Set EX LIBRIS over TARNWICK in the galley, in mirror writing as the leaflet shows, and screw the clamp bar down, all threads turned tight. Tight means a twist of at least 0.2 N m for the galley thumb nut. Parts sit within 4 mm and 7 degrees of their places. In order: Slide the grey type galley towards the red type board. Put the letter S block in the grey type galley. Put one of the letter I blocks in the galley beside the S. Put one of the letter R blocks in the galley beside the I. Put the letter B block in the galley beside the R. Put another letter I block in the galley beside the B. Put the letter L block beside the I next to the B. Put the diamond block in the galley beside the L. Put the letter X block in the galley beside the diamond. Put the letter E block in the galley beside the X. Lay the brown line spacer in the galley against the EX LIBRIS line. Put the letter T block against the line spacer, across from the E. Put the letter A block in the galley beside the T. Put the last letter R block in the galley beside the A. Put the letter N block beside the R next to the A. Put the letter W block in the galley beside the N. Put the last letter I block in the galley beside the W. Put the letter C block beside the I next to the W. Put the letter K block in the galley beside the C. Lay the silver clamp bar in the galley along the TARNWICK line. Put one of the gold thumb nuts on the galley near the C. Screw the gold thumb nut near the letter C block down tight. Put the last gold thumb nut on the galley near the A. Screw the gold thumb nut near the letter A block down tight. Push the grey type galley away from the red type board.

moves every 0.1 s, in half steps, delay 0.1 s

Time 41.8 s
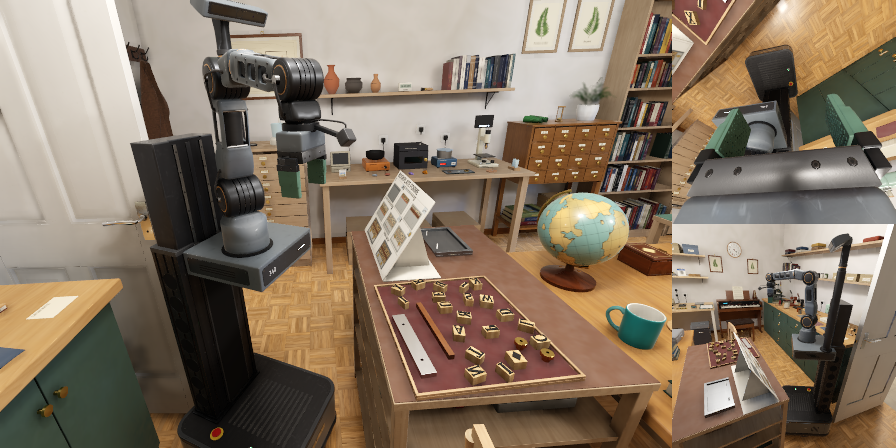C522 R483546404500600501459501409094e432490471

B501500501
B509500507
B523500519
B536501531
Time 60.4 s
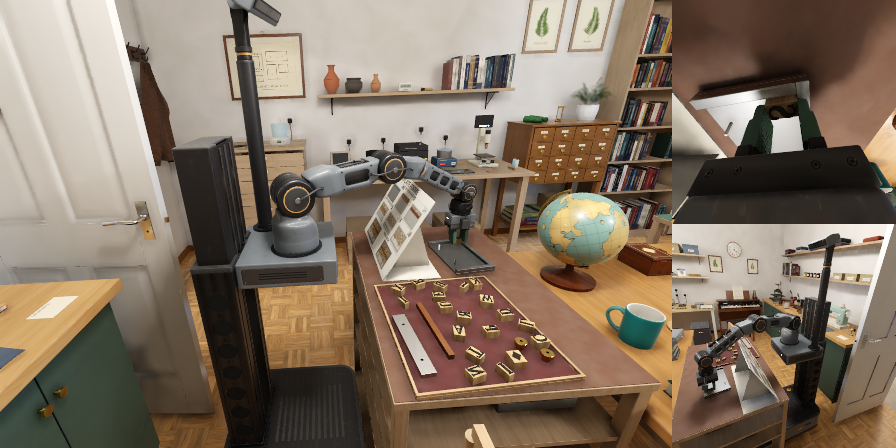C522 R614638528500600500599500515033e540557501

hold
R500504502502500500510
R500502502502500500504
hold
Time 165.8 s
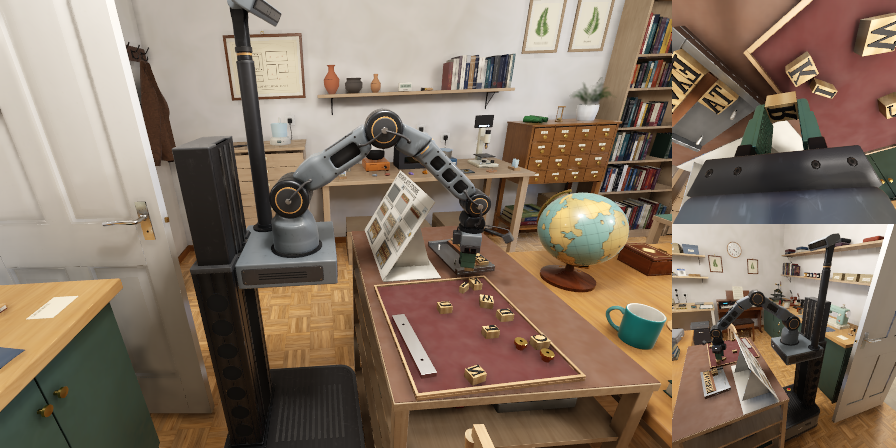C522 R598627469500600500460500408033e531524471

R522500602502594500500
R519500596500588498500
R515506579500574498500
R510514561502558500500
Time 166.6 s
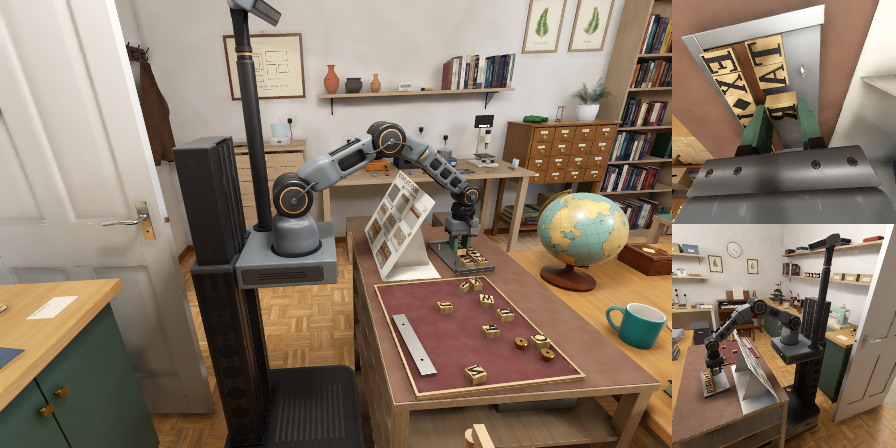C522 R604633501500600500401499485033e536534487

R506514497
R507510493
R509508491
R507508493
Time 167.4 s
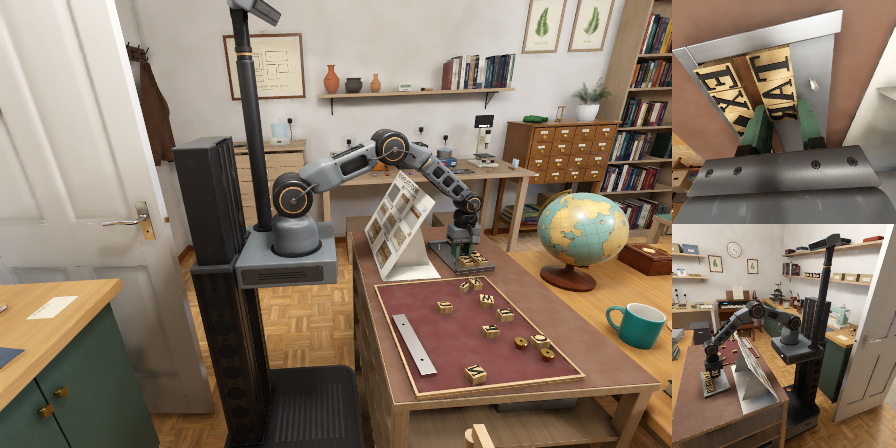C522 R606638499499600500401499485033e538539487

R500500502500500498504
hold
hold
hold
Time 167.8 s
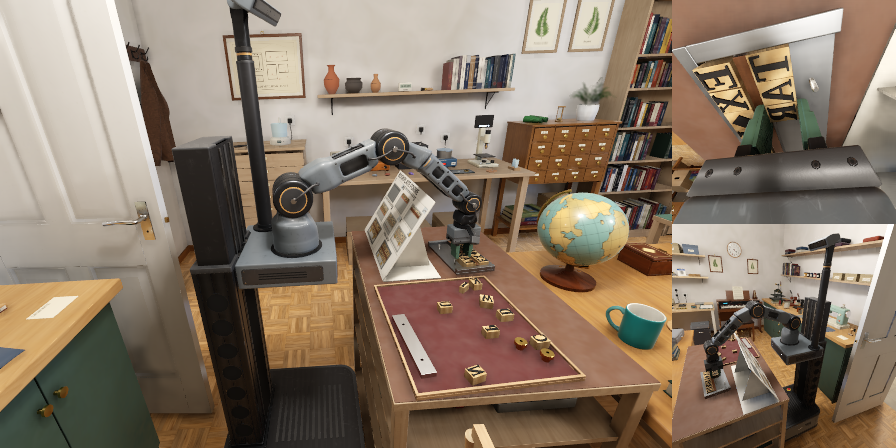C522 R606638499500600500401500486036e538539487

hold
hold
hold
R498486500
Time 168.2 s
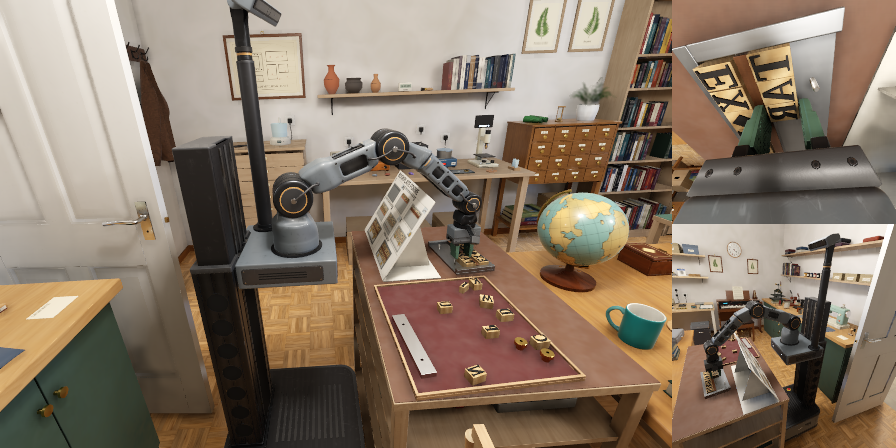C522 R606638499500600500401500486037e538539487

R496474501500500500503
R494468489
R491472471
R483484442500498502500
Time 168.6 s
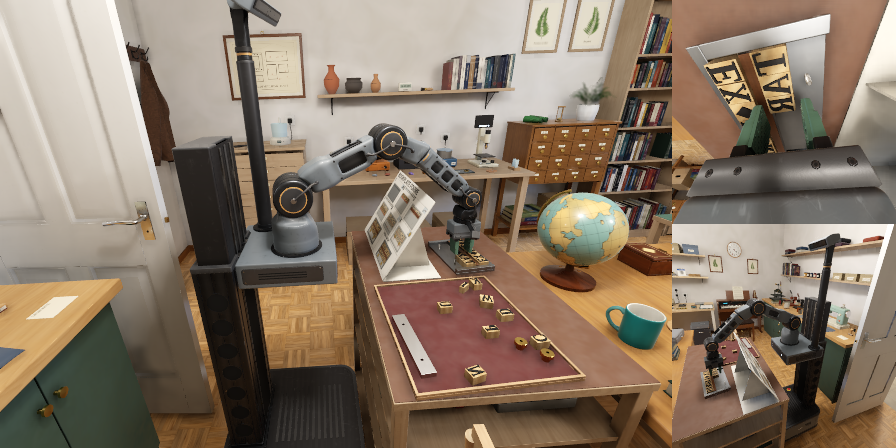C522 R605632497500600500401500485040e536533485

R474494413500496500500
R468498392500496500500
R465500380500496500500
R462500374500496500500
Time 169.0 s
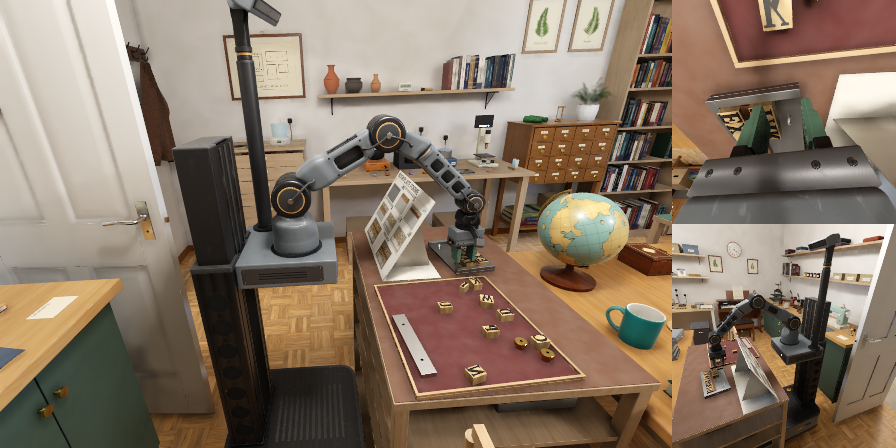C522 R599631477500600500401500483040e534528477

R462500374500494500500
R464500374
R462500375498496502500
R462500374498494502500
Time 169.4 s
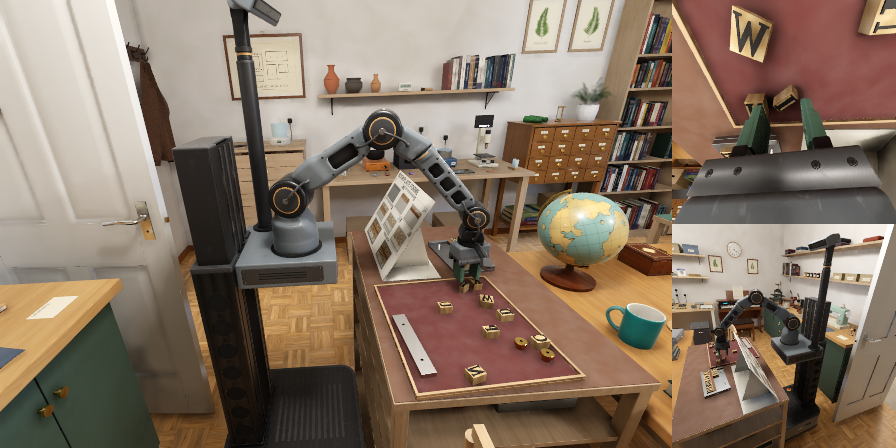C522 R591632449501600501402501479040e530524463

R464500374
R464500374498496500500
R462500374498496500500
R462500376500496500500
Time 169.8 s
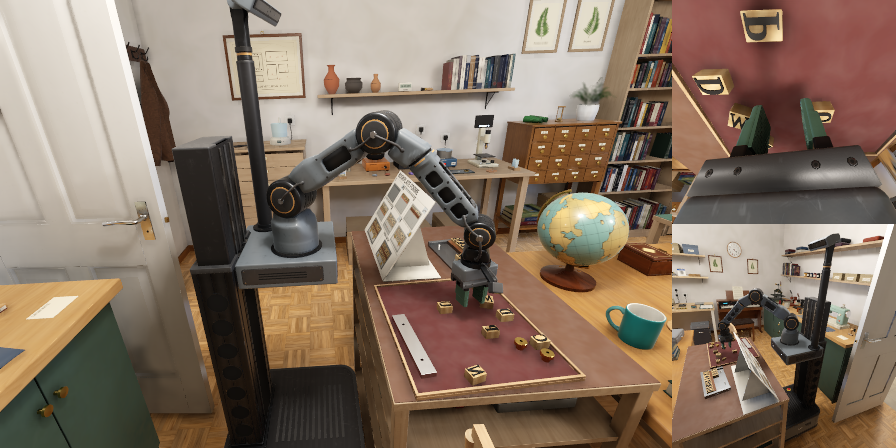C522 R582631421500600500403500475040e526524449

R464500374500496500500
R464500374498496500500
R464500378498494500500
R466500388
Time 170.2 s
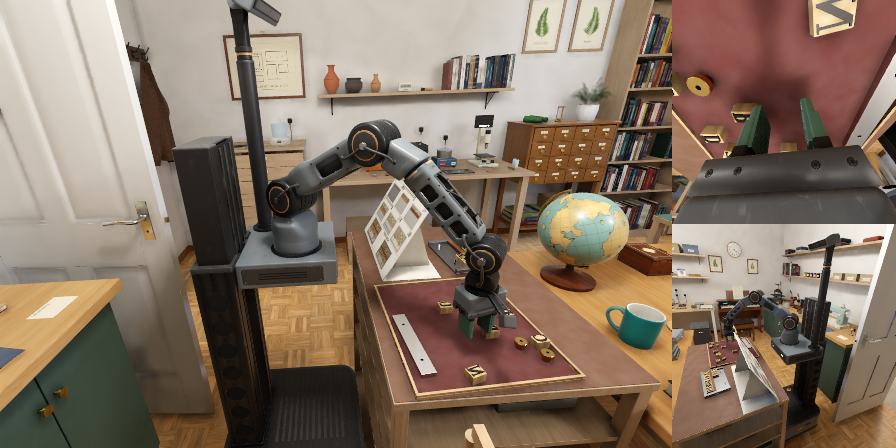C522 R574631393500600500404500472040e521528435

R470500403498498500500
R478500429498498500500
R486500452
R494502475500498500500
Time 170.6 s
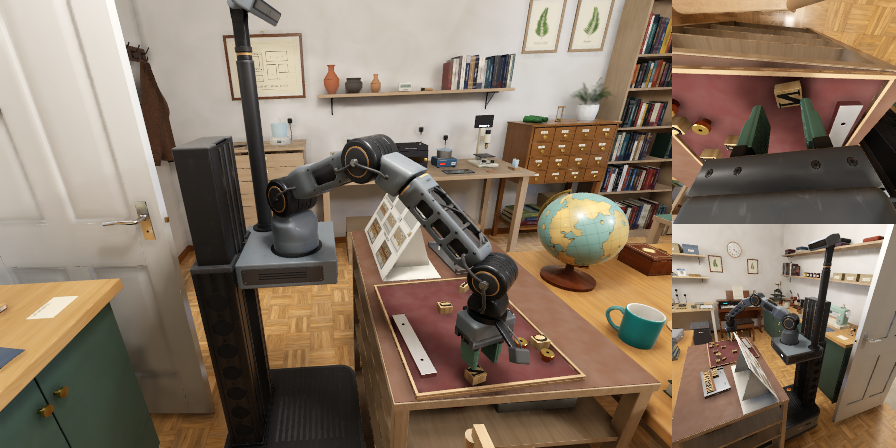C522 R568632374500600500405500470040e517535425

R499506492
hold
hold
hold
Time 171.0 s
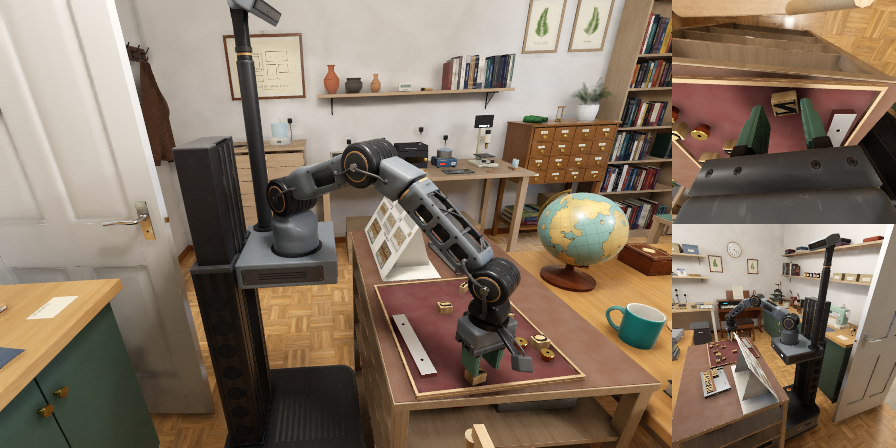C522 R568632372500600500405500469040e517537423

R500510498
R499520496
R499524496500502500500
R502524498
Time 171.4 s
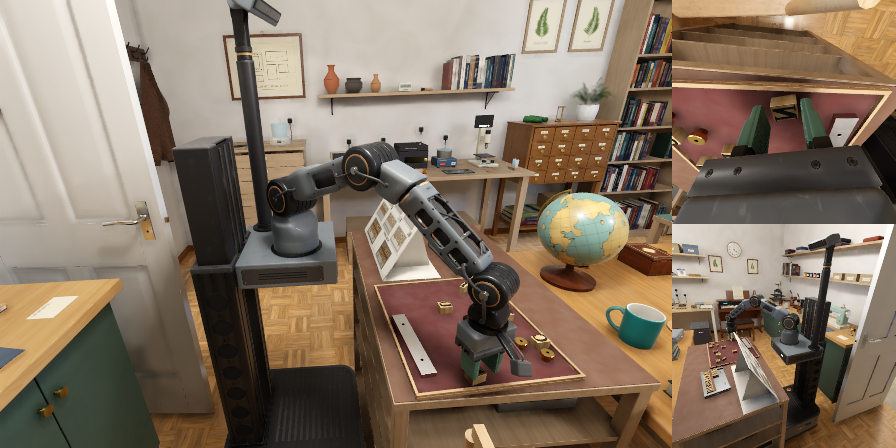C522 R568635372500600500405500469040e517539422

R502518500
R500512502
hold
hold
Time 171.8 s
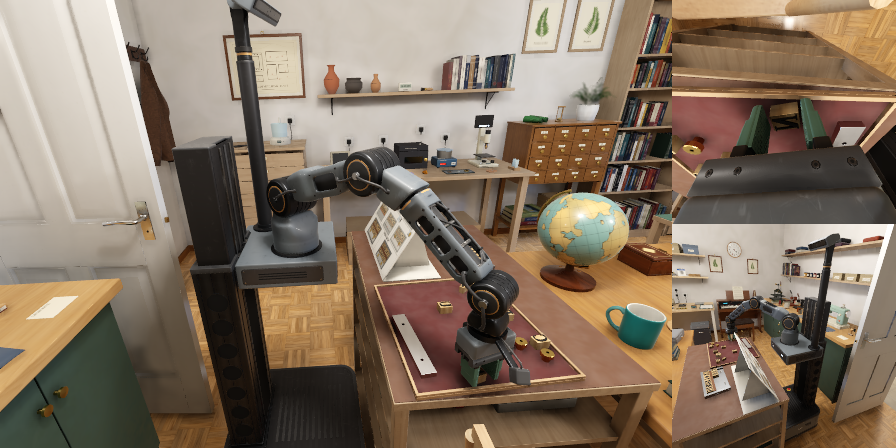C522 R568639372500600500405500470040e518541422

R500500500500500500487
hold
hold
hold
hold
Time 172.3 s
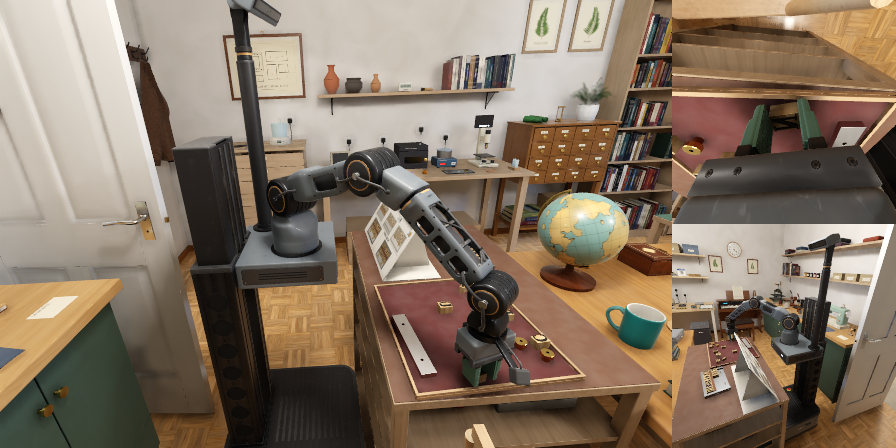C522 R568639372500600500405500470033e518541422

hold
R500500500500500500493
R500500500500500500504
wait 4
R500486500
R500472502500498500500
R502456510500494500500
R505448521500488500500
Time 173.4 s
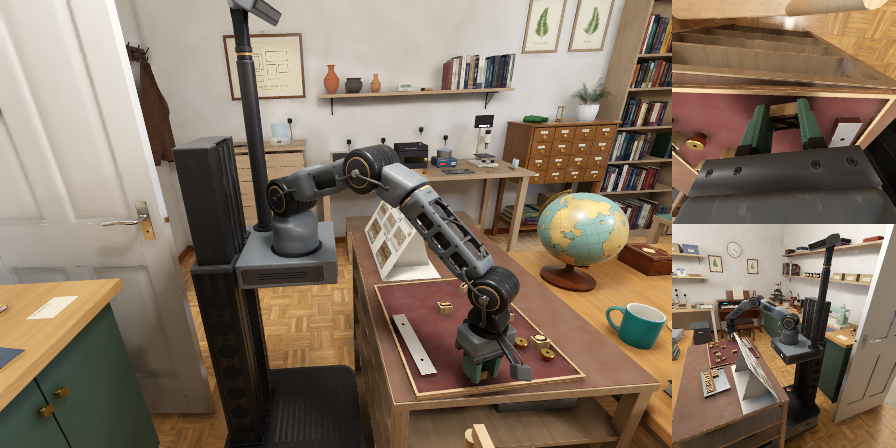C522 R568636372500600500405500469033e518539422

R513458544500472500500
R520478572500454502500
R526492597500440502500
R530498613500430500500
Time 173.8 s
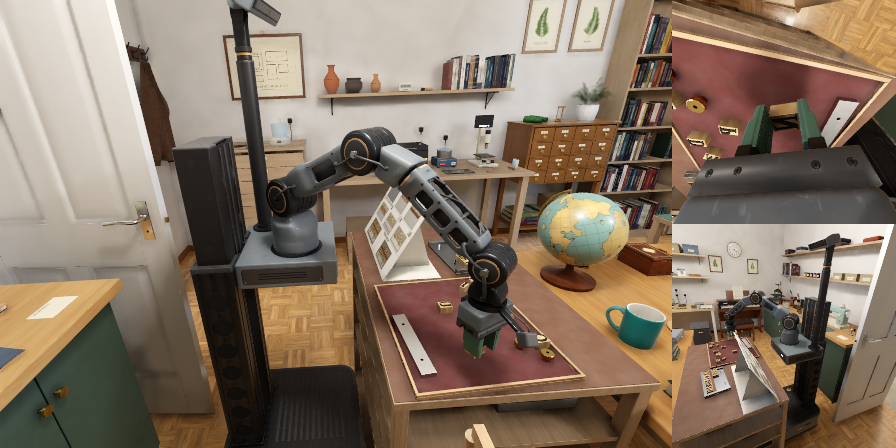C522 R571627382500600500414500450033e518530428

R531500619500426500500
R531500619500424502500
R531500621500424502500
R531500621502424500500
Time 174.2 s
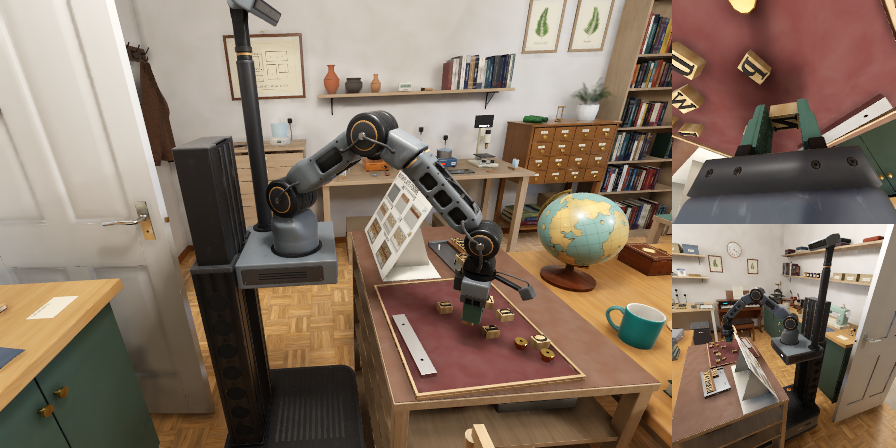C522 R578627411500600499461499408033e522522445

R531500621502424500500
R531500619500426500500
R533500620500424500500
R533500620500424500500
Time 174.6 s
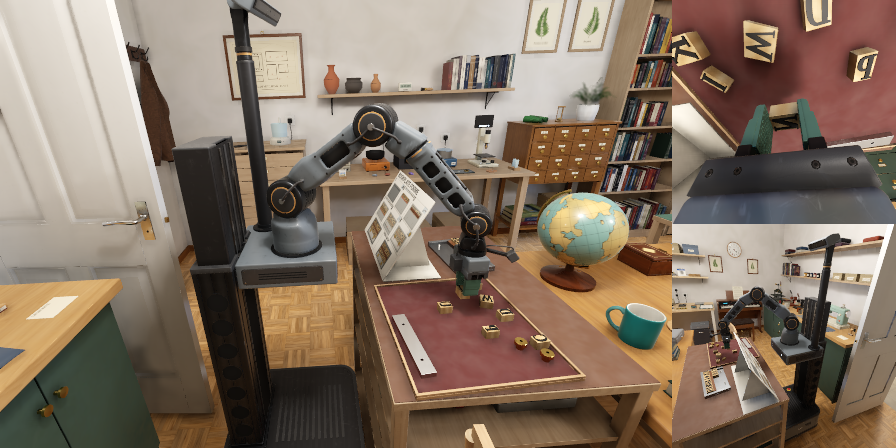C522 R584627434500600499511499401033e525520454

R531500619502426500500
R531500621502424500500
R532500621500424500500
R533500620500426500500
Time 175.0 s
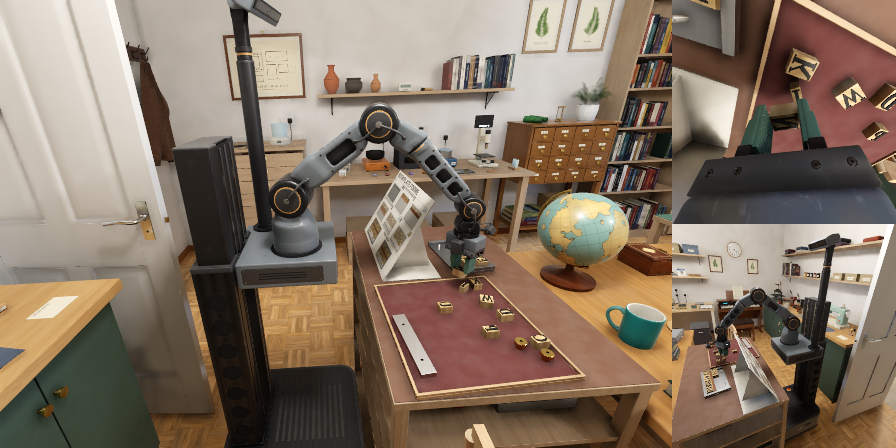C522 R591627461500600500565500424033e528520468

R533500618500426500500
R531500617500426500500
R528500609500430500500
R526502597502438500500
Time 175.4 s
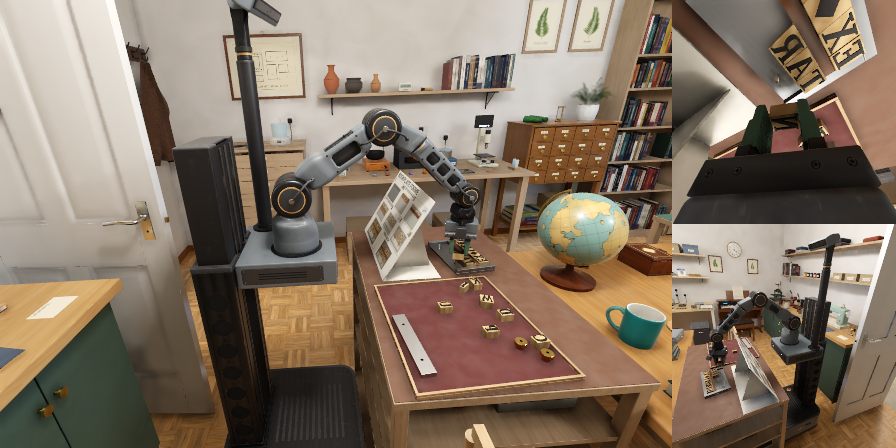C522 R599627491500600499598500479033e532526484

R520508576502452500500
R515516554500466500500
R509528531500482500500
R504538512500492500500
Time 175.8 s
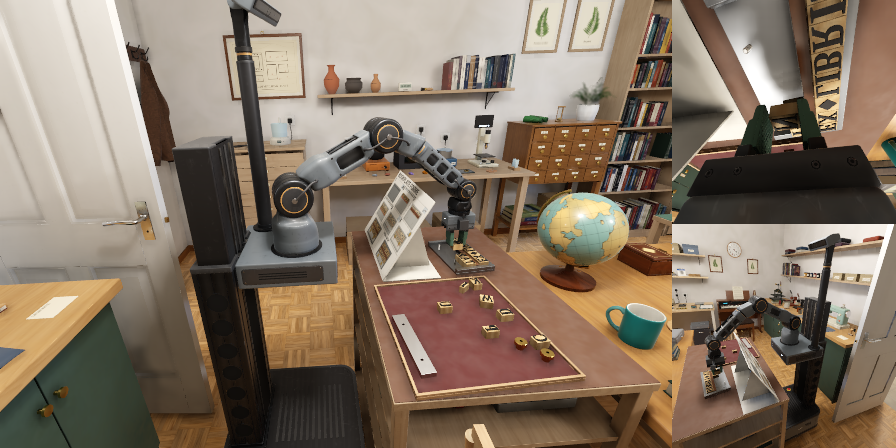C522 R603629506500600500599500511033e534531490

R502532502
R502522500
R504514497
R509510494
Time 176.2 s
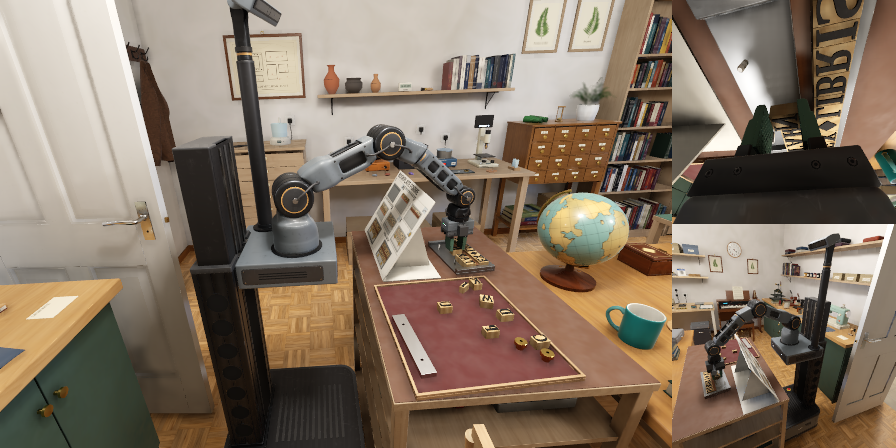C522 R603636507500600500599500515033e537537491

R509508492
R507508491
R505506493
hold
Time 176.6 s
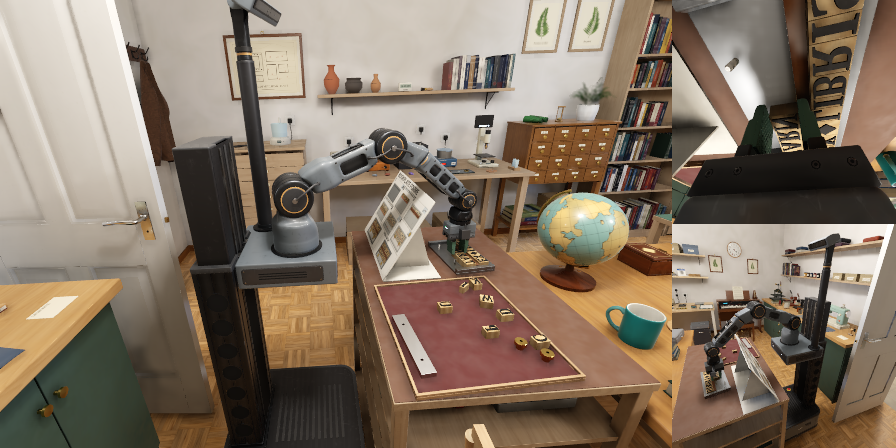C522 R605638506500600500599500515033e537539490

R502502502
R502502502500500498510
R502502502500500500504
hold
hold
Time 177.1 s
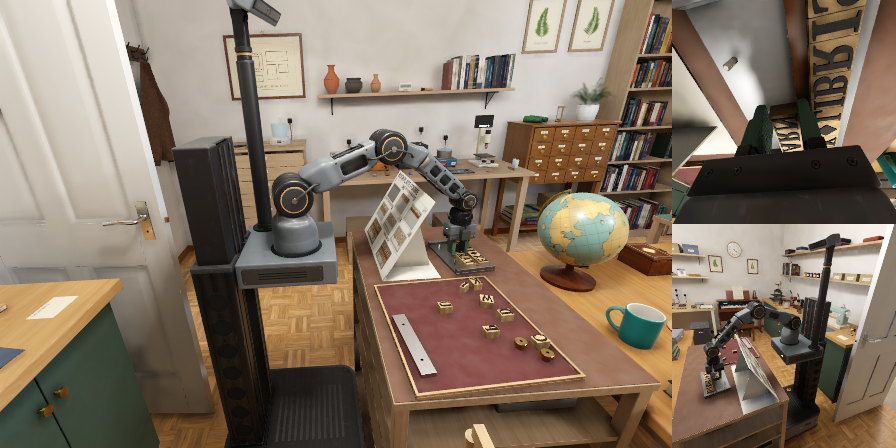C522 R605638506499600500599501515033e538539490

hold
R500500502
hold
hold
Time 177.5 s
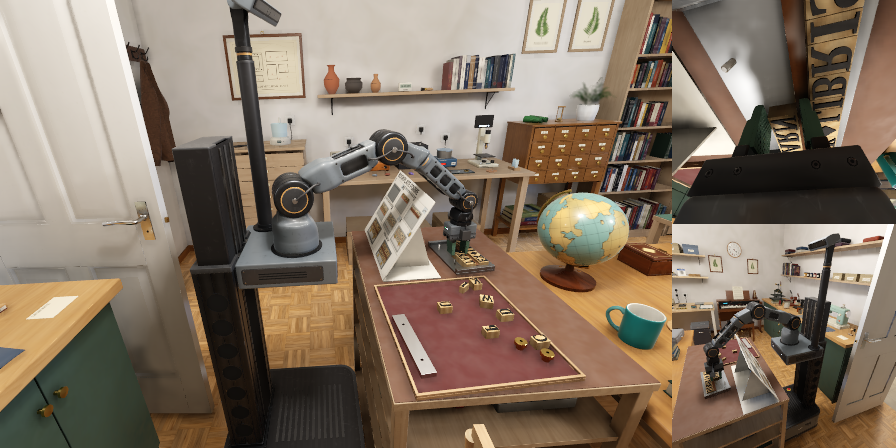C522 R605638506499600500599501515037e538540490

hold
R498488500
R496476501500502498503
R497468494500508498500
R499470482500516500500
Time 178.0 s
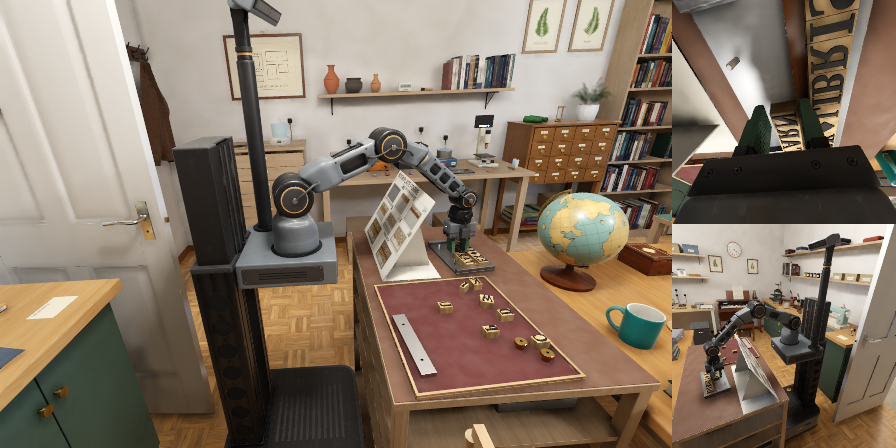C522 R605636506500600500599500514037e537537490

R499480458502532502500
R495494434502552502500
R496500414500570500500
R496500399500582500500
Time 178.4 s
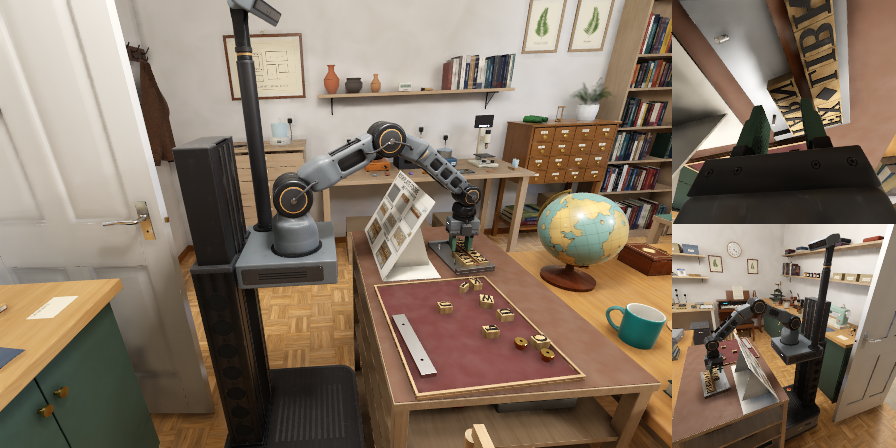C522 R604631497500600500599500489040e536533485

R497498391500588500500
R494500389500590500500
R495502391500588500500
R495500391500588500500
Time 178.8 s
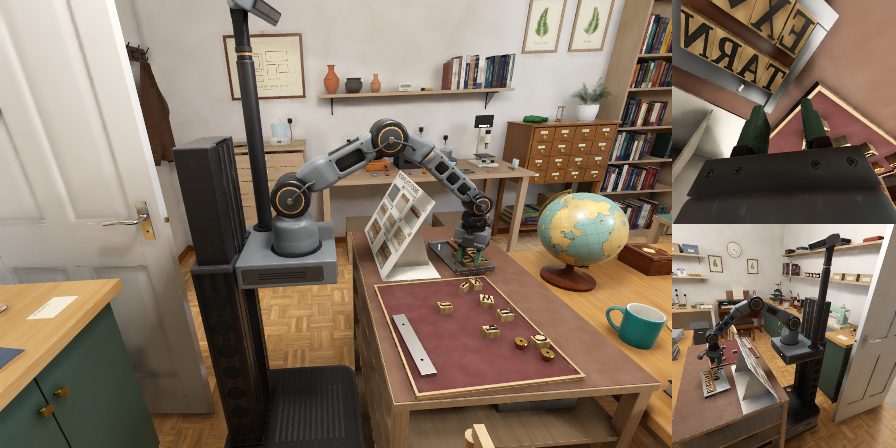C522 R603631474500600500571500430040e535531474

R495500391500588500500
R495500391498588500500
R496500401498580500500
R497500415500570500500
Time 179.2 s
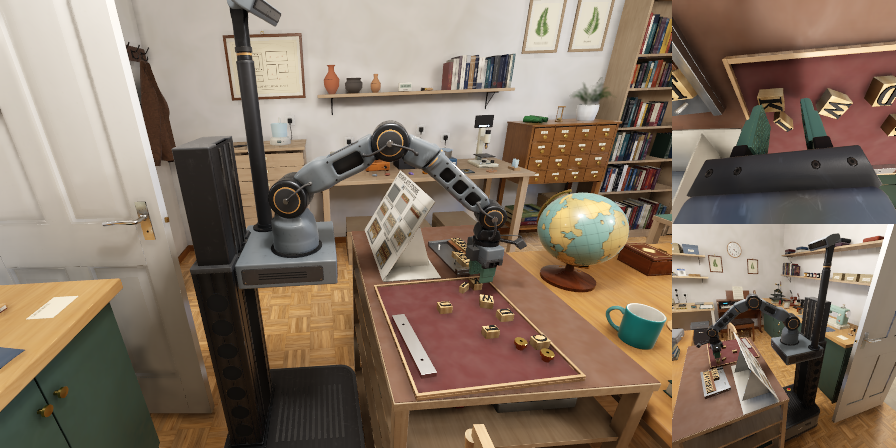C522 R602631450500600500511500401040e535532462

R496500436500552500500
R497500458500534500500
R499502480500518500500
R501504494
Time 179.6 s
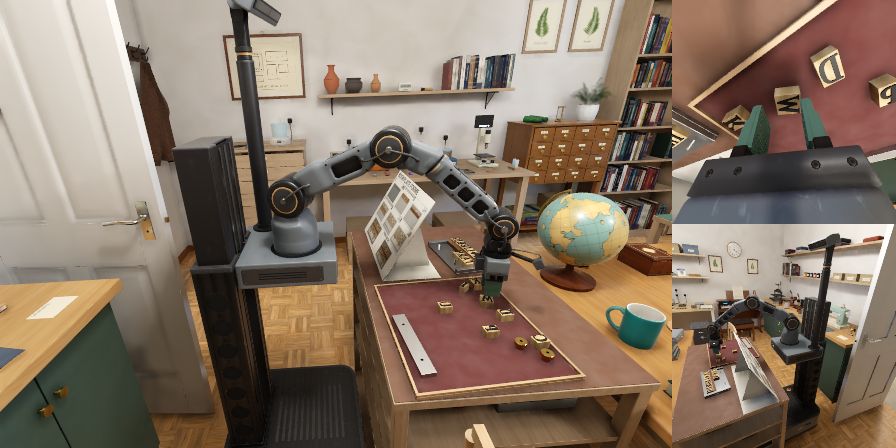C522 R602632435500600500470500405040e534534454

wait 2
R500500500
hold
R500502500
R498510502
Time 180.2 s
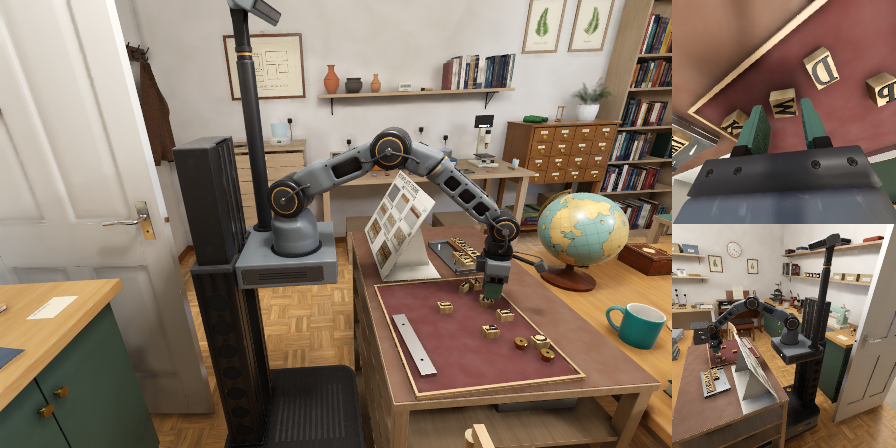C522 R602632434500600500467500406040e534535454

R498518502
R500524500
R500526500
R500520500
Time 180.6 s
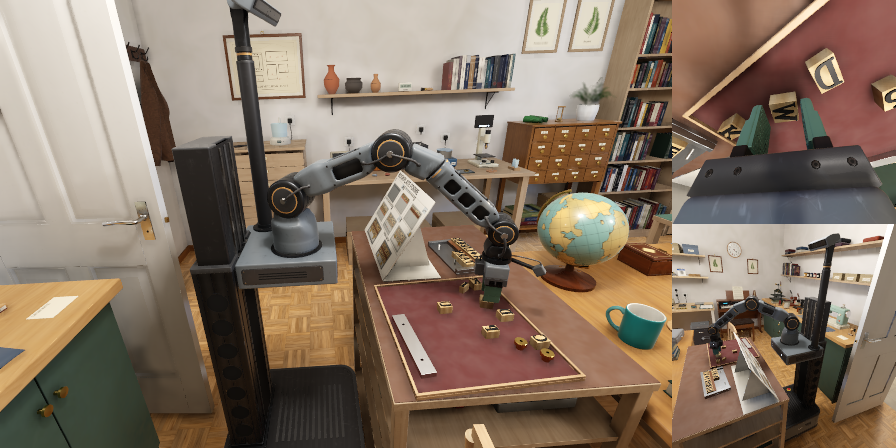C522 R602636434500600500467500406040e535536454

R500510500
R500504500
hold
R500500500500502500487
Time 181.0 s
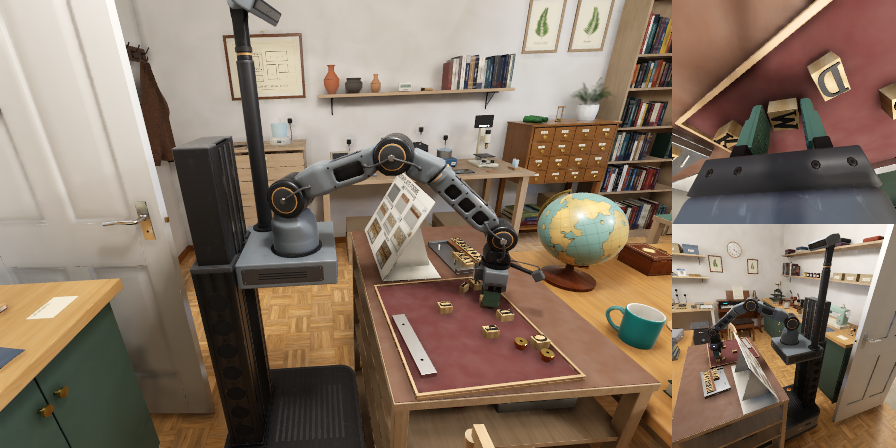C522 R602639434500600500467500406040e536538453

hold
hold
hold
hold
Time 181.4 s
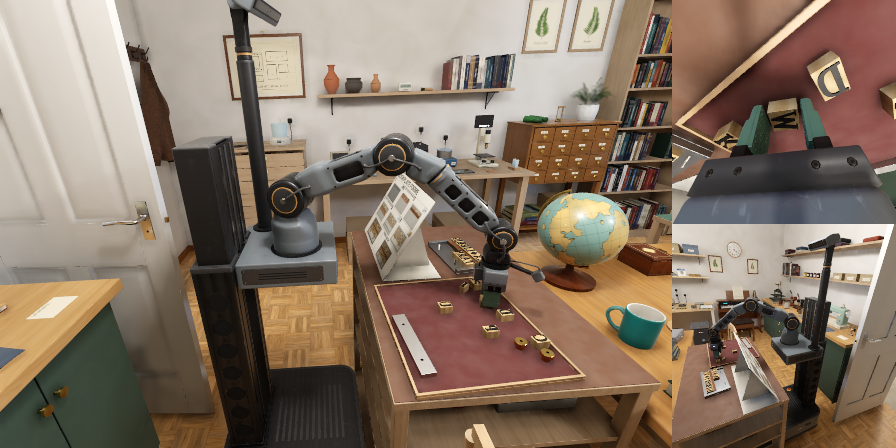C522 R601639434500600500466500406034e536538453

hold
hold
R500500500500500500493
R500500500500500500504
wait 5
R500488500
R500474502500498500500
R499456508500494500500
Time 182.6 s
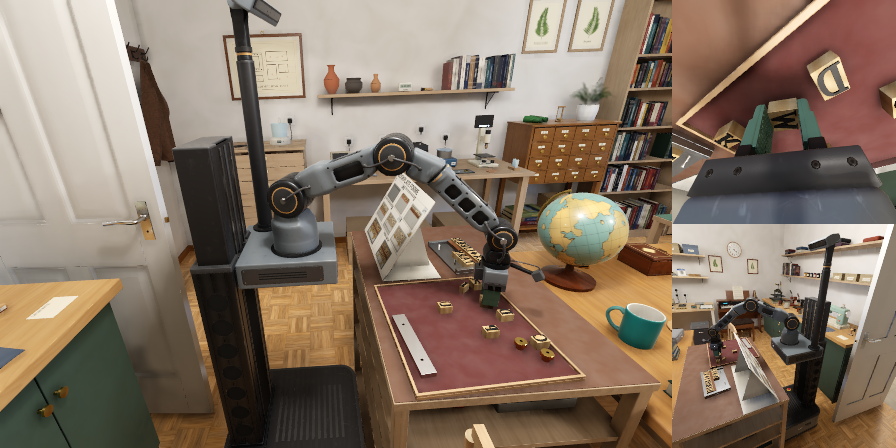C522 R602637434500600500467500406033e535537454

R499448518500486500500
R501460542500470500500
R501478567500452500500
R502492591498434500500
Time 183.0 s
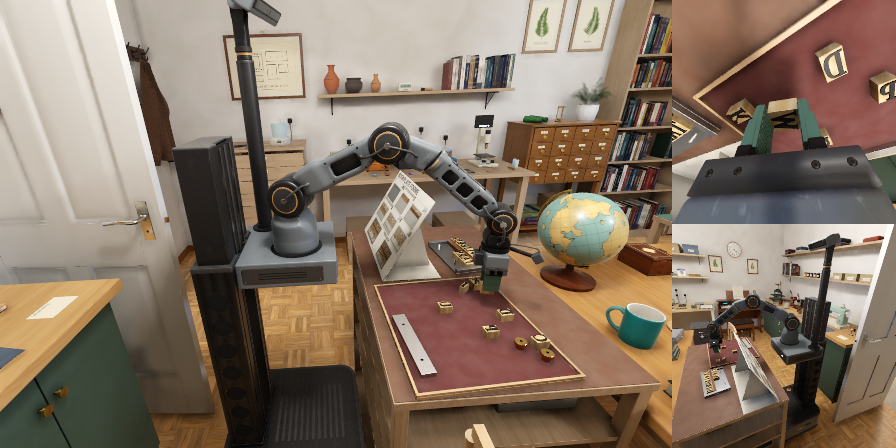C522 R602628439500600500479500402033e533531457

R501498607498420500500
R501500617500414502500
R503498619500412502500
R501500619500412500500
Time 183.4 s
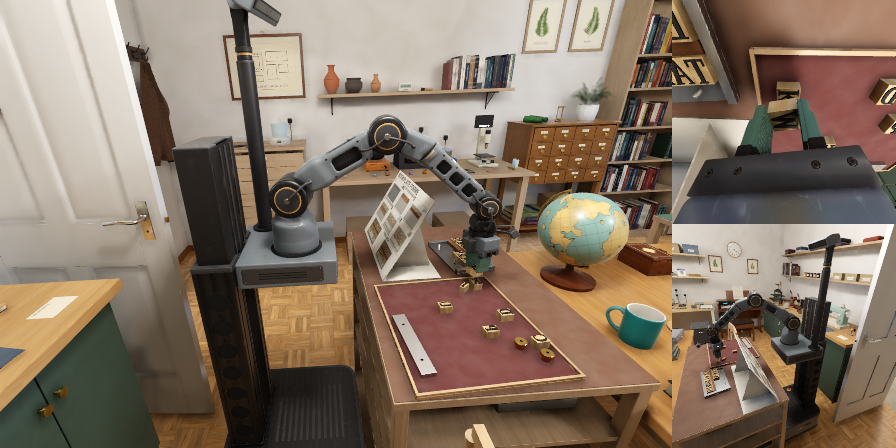C522 R602627466500600499544500410033e533527472

R501500619502412500500
R501500619502412500500
R503500617500412500500
R501500609500418500500
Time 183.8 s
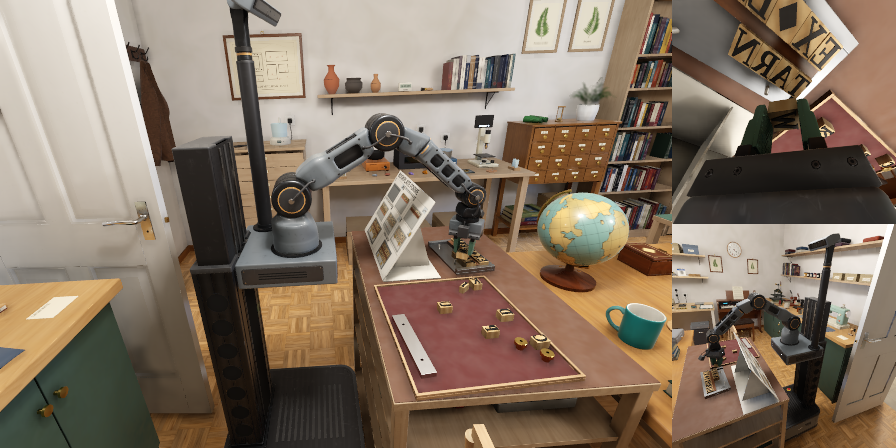C522 R602627492500600500591500459033e533528485

R501502595500430500500
R500508573500444500500
R500516553500460500500
R501530530500478500500
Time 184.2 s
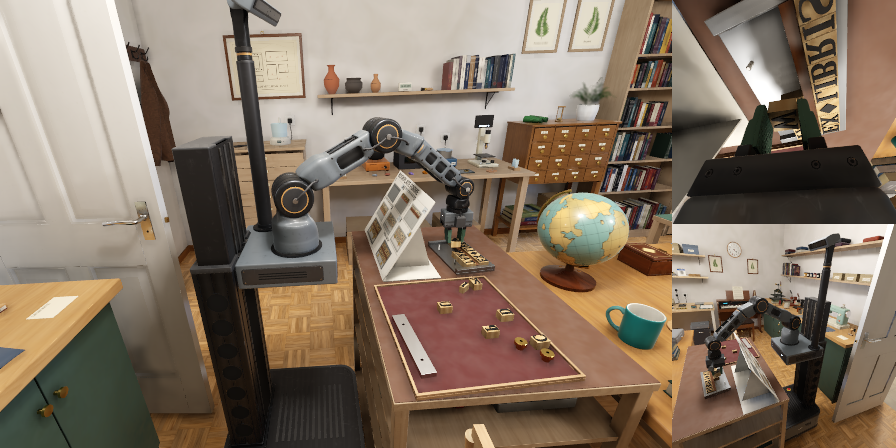C522 R602628510500600499600500504033e533531492

R502538512500492500500
R500532502
R500520500502500500500
R506512497
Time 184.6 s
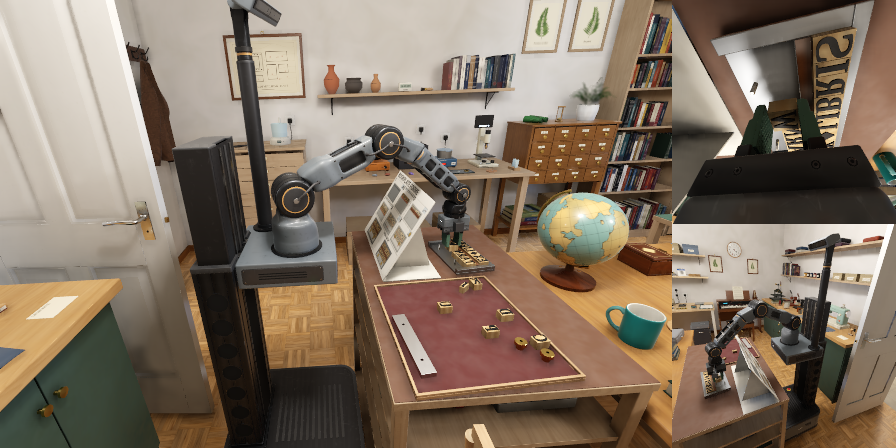C522 R602635514500600499599500514033e535536494

R509510494500500500500
R509510492
R507508493
R505504495
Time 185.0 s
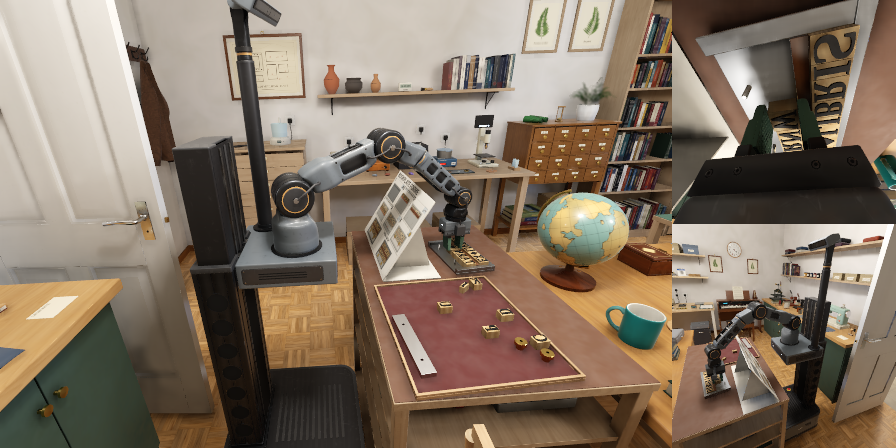C522 R604638513500600500599500515033e537539494

R504504497
hold
R502502502500500498510
R502502502500500498504
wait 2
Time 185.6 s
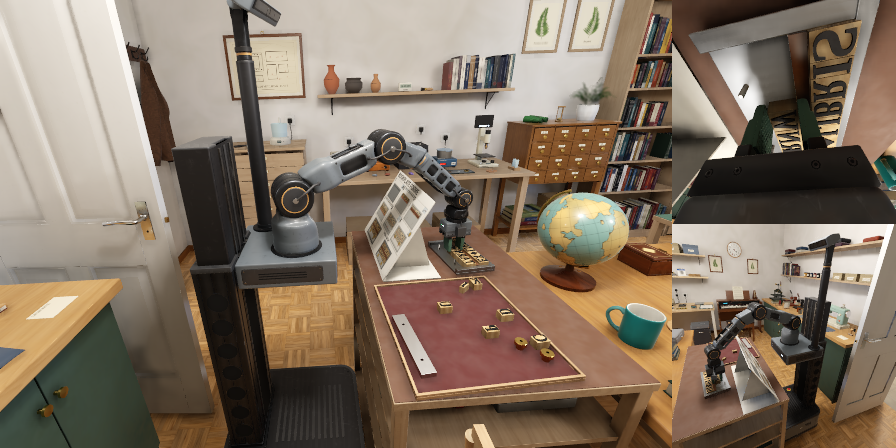C522 R604638513500600500599500515033e537540494

R502502502500500500500
hold
R500502500
hold
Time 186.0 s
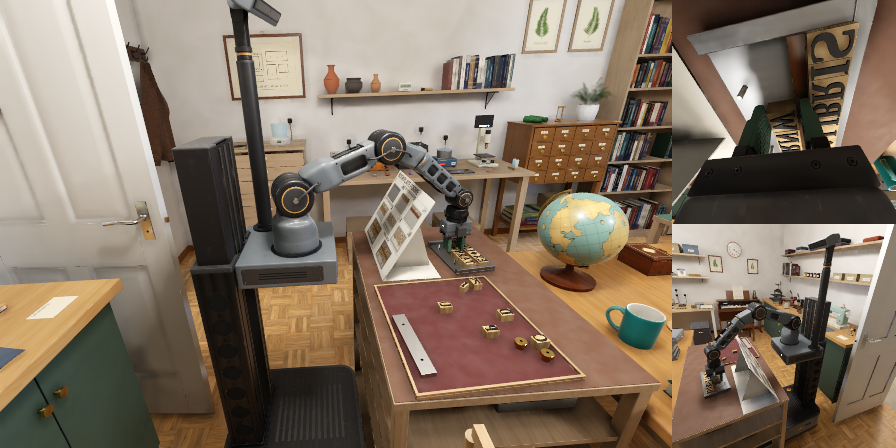C522 R604639513500600500599500515037e537540494

hold
hold
R498486502
R496472501500500500503
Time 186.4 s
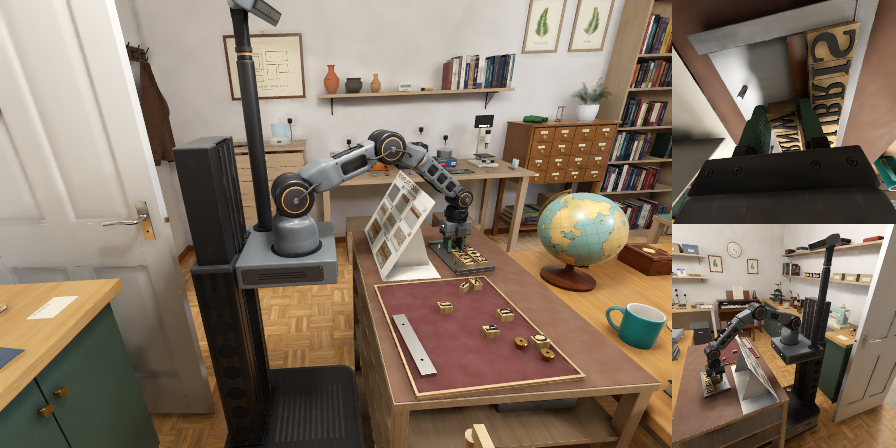C522 R604637513500600500599500515037e537539494

R494468489500496500500
R493472471500492500500
R489482441500484500500
R482494414500476500500
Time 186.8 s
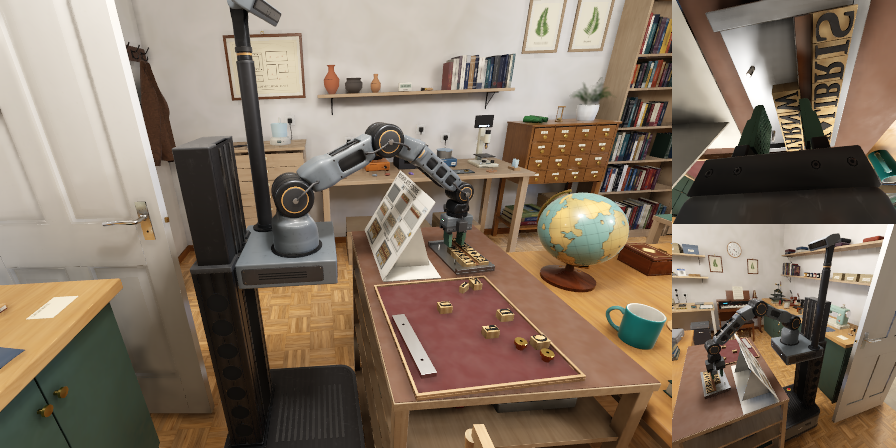C522 R603632509500600500598500519040e535534492

R477500392500470500500
R472500379500466500500
R468498374498464500500
R466500376498464500500
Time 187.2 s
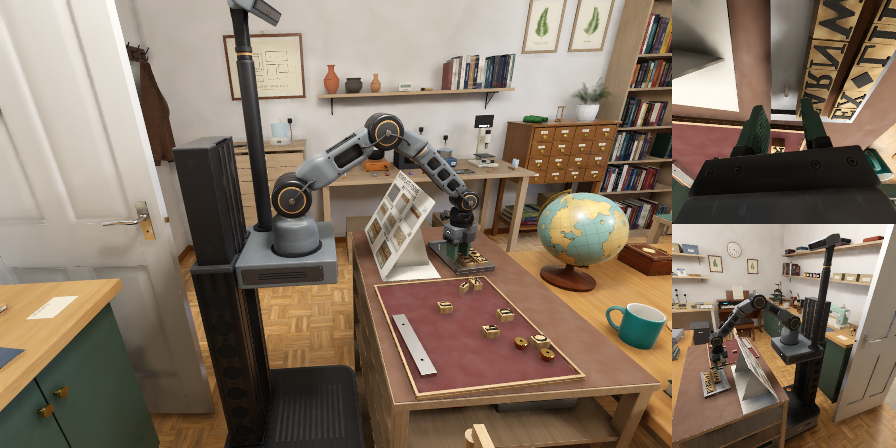C522 R596631480500600500589500546040e532525477

R468500390498468502500
R471500405498472502500
R478500429500478500500
R484500452500486500500
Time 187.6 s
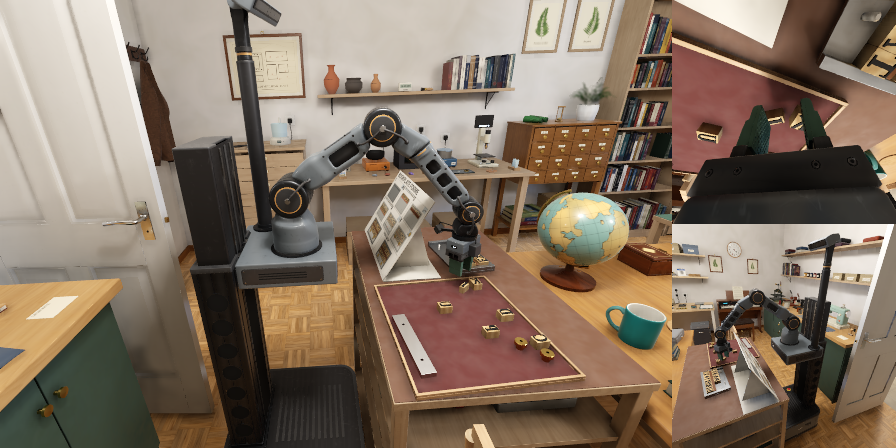C522 R590631461500600500578500562040e530523468

R492502475
R497504492498498500500
hold
R500502500
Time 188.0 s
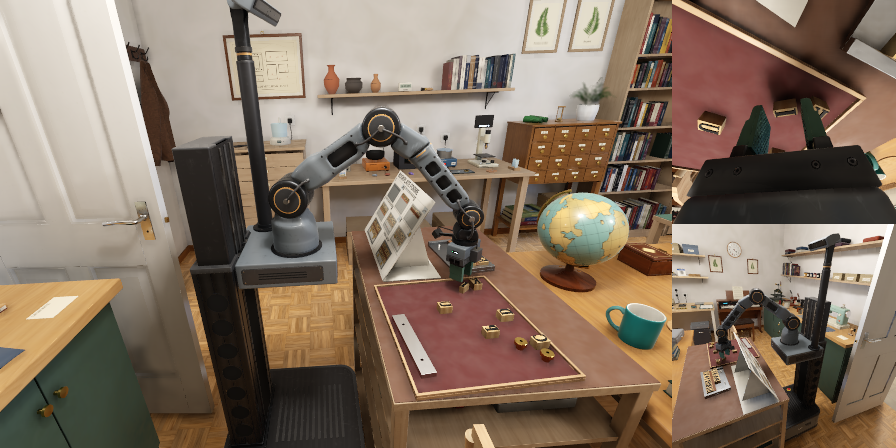C522 R589632456500600500575500566040e529522465

hold
hold
R498510502
R498520502
R498526500
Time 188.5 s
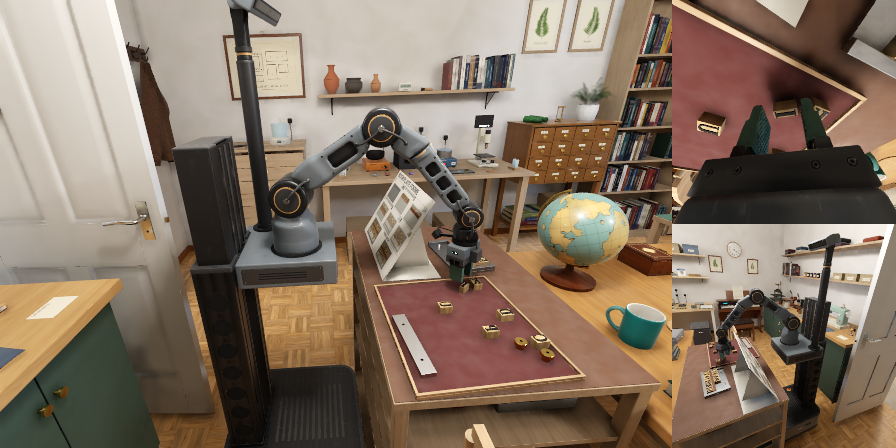C522 R589634456500600500575500566040e530523465

R500524500
R500518500
R500512500
hold
